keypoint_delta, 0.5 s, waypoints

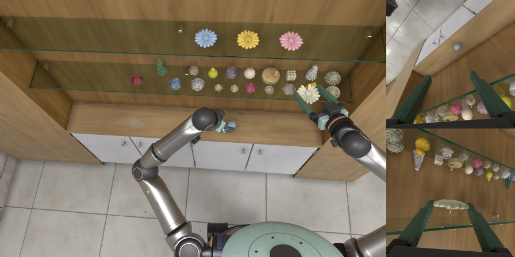R 306 912 491, -31 36 88, -94 0 -33, 68. L 42 1081 471, 27 90 34, -77 -1 64, 80. Camera 1480, -5 92 38, 100 6 0

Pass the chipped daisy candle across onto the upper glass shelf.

R521393516537499494540500526 L500500500
